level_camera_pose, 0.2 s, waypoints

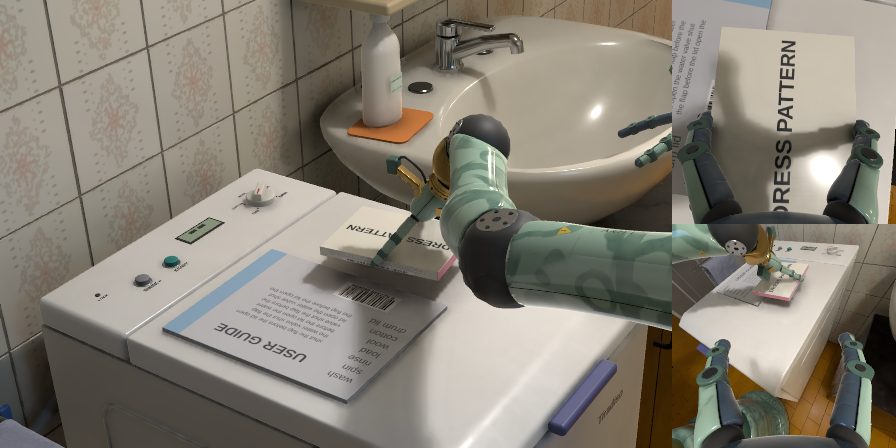R 307 551 1142, -88 47 -1, 4 10 99, 83, tips 0 -50 96, 0 49 97. L 38 656 1138, -52 81 28, 48 0 88, 83, tips 0 59 91, 0 -57 92. Camera 701, -2 49 87, 100 5 0
R577638536412547499504510599083t500500500i500500500 L510664534448581528548500588083t500500500i500500500

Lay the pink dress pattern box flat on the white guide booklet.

L501663527447581526544500590083t500480508i500531508
